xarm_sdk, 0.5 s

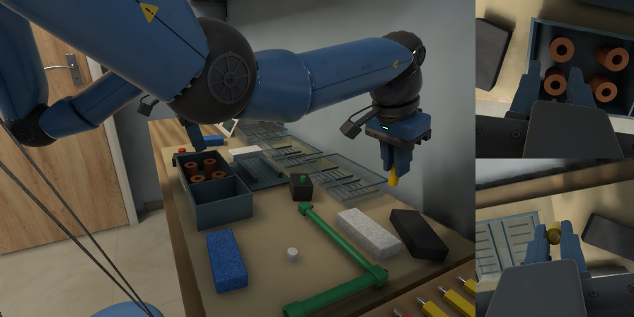R 746 -122 119, 36 0 -93, 0 -100 0, 16. L 401 170 118, 26 0 -97, 0 -100 0, 32. Base. Camera 288 -417 347, 32 85 -42, 93 -36 -2
right.set_servo_cartesian([746.2, -122.4, 118.6, -179.8, -21.2, 0.1])
right.set_gripper_position(146)
left.set_servo_cartesian([400.9, 170.4, 118.1, 179.7, -14.9, 0.1])
left.set_gripper_position(293)
base.move(0.0, 0.0, 0.0)

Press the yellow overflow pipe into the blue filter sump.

right.set_servo_cartesian([637.7, -80.1, 147.5, -179.9, -20.9, 0.1])
right.set_gripper_position(0)
left.set_servo_cartesian([532.0, 210.1, 127.8, 180.0, -17.4, 0.0])
left.set_gripper_position(181)
base.move(-0.1, 0.0, 0.0)
